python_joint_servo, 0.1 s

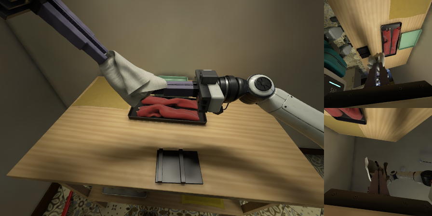R joints 62 42 -61 109 136 -36 -59, 430 63 250, -1 100 -4, -100 -1 0, 2. L joints 120 58 -82 96 -49 89 139, 427 175 335, 12 -58 -81, 99 1 13, 10. Torso joints 315. Base. Head 6 43. Camera 153 8 440, 73 7 -68, 10 -100 0
right.servo_j([1.087, 0.734, -1.057, 1.903, 2.374, -0.621, -1.024])
right.gripper.move(0.002)
left.servo_j([2.094, 1.005, -1.424, 1.674, -0.861, 1.561, 2.428])
left.gripper.move(0.010)
torso.move(0.315)
base.move(0.000, 0.000, 0.000)
head.move(0.099, 0.751)

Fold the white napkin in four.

right.servo_j([1.197, 0.769, -1.101, 1.913, 2.353, -0.648, -0.932])
right.gripper.move(0.000)
left.servo_j([2.039, 1.059, -1.421, 1.713, -0.839, 1.508, 2.392])
left.gripper.move(0.006)
